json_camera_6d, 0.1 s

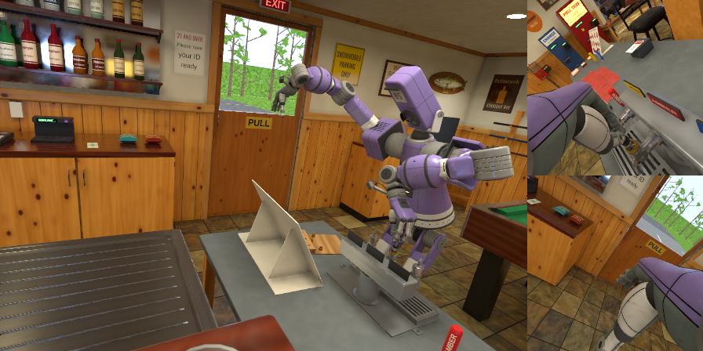R 69 -311 1429, -21 90 39, -33 -44 84, 96, tips 15 -12 123, 21 106 124, 4 106 125, -12 107 122. L 451 214 994, -8 98 20, -18 -21 96, 0, tips 18 -42 123, 23 -50 124, 6 -54 125, -10 -43 56. Base. Camera 670, 12 -95 -30
{"right": {"position": [0.069, -0.311, 1.429], "rotation": [-0.920, -0.050, -0.388, -0.330, -0.436, 0.837], "gripper": 0.096, "thumb": [0.015, -0.012, 0.123], "index": [0.021, 0.106, 0.124], "middle": [0.004, 0.106, 0.125], "ring": [-0.012, 0.107, 0.122]}, "left": {"position": [0.451, 0.214, 0.994], "rotation": [-0.981, -0.041, -0.190, -0.178, -0.210, 0.961], "gripper": 0.000, "thumb": [0.018, -0.042, 0.123], "index": [0.023, -0.050, 0.124], "middle": [0.006, -0.054, 0.125], "ring": [-0.010, -0.043, 0.056]}, "base": [0.000, 0.000, 0.000]}

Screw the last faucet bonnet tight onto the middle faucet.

{"right": {"position": [0.070, -0.311, 1.429], "rotation": [-0.920, -0.050, -0.388, -0.329, -0.436, 0.837], "gripper": 0.096, "thumb": [0.015, -0.012, 0.123], "index": [0.021, 0.106, 0.124], "middle": [0.004, 0.106, 0.125], "ring": [-0.013, 0.107, 0.122]}, "left": {"position": [0.450, 0.219, 0.996], "rotation": [-0.981, -0.041, -0.190, -0.178, -0.211, 0.961], "gripper": 0.000, "thumb": [0.017, -0.050, 0.120], "index": [0.022, -0.046, 0.123], "middle": [0.006, -0.049, 0.122], "ring": [-0.010, -0.043, 0.056]}, "base": [0.000, 0.000, 0.000]}
